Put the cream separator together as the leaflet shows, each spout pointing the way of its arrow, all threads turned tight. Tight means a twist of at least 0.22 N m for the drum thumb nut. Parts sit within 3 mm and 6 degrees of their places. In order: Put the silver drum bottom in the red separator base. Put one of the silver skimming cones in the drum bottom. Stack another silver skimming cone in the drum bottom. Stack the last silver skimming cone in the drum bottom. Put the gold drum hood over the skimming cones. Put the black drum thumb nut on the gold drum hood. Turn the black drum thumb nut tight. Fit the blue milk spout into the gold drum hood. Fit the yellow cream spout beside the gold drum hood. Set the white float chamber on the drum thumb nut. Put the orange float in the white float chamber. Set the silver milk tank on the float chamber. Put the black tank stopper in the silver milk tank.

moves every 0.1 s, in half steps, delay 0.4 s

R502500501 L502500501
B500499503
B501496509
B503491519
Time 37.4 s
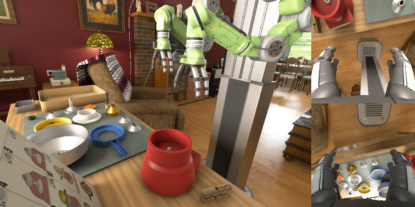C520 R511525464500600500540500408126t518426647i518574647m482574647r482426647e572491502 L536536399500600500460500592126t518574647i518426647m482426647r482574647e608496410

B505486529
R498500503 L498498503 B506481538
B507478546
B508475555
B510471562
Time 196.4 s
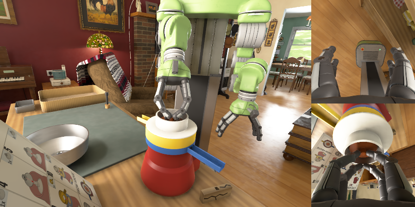C520 R513542347497588452600500495014t518486646i518516646m482507646r482491646e517536436 L587579388500600500401500515126t518574647i518426647m482426647r482574647e616541455

R499494502i500501500m500502501
R497472501
R492448502500498500500i500499500
R468444505503494499500i500498500
R439452510507488500500t500497500i500501500m500503500r500496500
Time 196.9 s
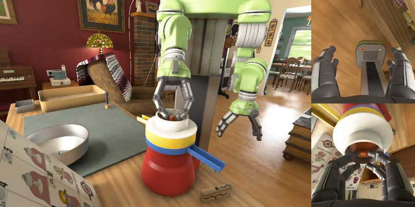C520 R513541347497588452600500495021t518483646i518519647m482516646r482484646e517535436 L587579388500600500401500515126t518574647i518426647m482426647r482574647e616541455

R407474511512480500500t500491500i500507500m500509500r500491500
R387500512518472502500r500491500
R377520513519466503500i500506500
R378530515521462504500
R379538514522460507500
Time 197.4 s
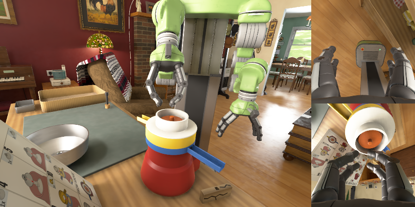C520 R504530348501589455600500501022t518481646i518519647m482518647r482482647e511525432 L588579388500600500401500515126t518574647i518426647m482426647r482574647e616541455

R381542513522460510500
R381544513521460511500
R381544513520460513500
R382544511519462515500
R384544513516466515500
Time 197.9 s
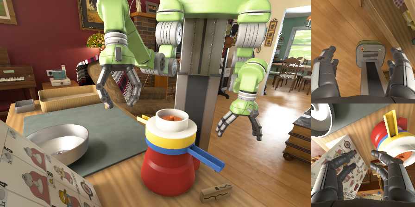C520 R471538351509597476594500534037t518474646i518526647m482526647r482474647e495512426 L587579388500600500401500515126t518574647i518426647m482426647r482574647e616541455

R389542513515470514500
R401542512510476514500
R428544508503486509500
R459548504
R483538501
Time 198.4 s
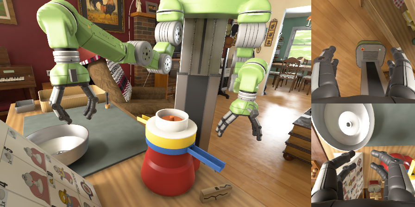C520 R439550355505600496577499564037t518474646i518526647m482526647r482474647e479503418 L587579388500600500401500515126t518574647i518426647m482426647r482574647e616541455

R498526499
R503512499
hold
hold
R503498502
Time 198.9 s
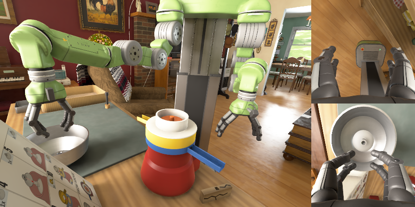C520 R424561357501600500571499571037t518474646i518526647m482526647r482474647e473506416 L587579388500600500401500515126t518574647i518426647m482426647r482574647e616541455

hold
R503510502
R502532504
R503552507
R503562507
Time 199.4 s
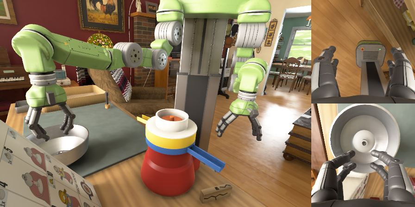C520 R424562357500600500571500571037t518474646i518526647m482526647r482474647e473507416 L587579388500600500401500515126t518574647i518426647m482426647r482574647e616541455

R503566507
R502564504
R503556502t500505500i500495500m500494500r500505500
R503544502
R502528501t500505500i500495500m500494500r500505500
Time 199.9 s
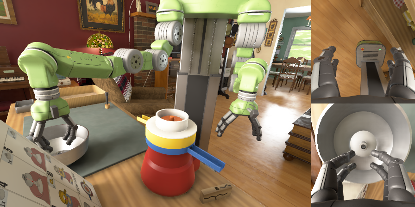C520 R424578358500600500571500571037t518474646i518526647m482526647r482474647e474515417 L587579388500600500401500515126t518574647i518426647m482426647r482574647e616541455

R502510501t500505500i500495500m500494500r500505500
Rt500505500i500495500m500494500r500505500
Rt500500501i500499500m500494500r500505500
Rt500499500m500494500r500505500
Rm500494500r500505500
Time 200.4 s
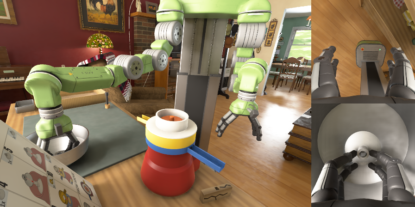C520 R425587358500600500571500571026t518480647i518521647m482519647r482479647e474519417 L587579388500600500401500515126t518574647i518426647m482426647r482574647e616541455

Rm500494500r500505500
Rm500494500r500505500
Rm500494500r500506500
Rr500506500
Rr500506500
